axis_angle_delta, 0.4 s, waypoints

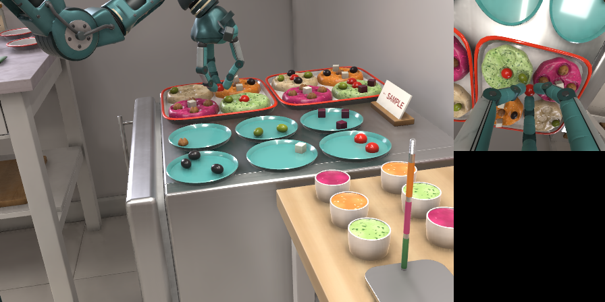R 434 332 912, 0 0 -100, -100 6 0, 15, tips 0 -16 153, 15 8 153, -12 7 152. Base. Camera 601 -752 1235, -14 90 -41, 99 11 -8

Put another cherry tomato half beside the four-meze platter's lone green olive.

position: -6.6 6.6 -0.1; rotation: 0.07 0.14 0.99 2.5; gripper: 0.0; thumb: 0.0 0.4 -0.2; index: -0.6 -0.2 -0.3; middle: 0.4 -0.2 -0.1
base: 0.0 0.0 0.1
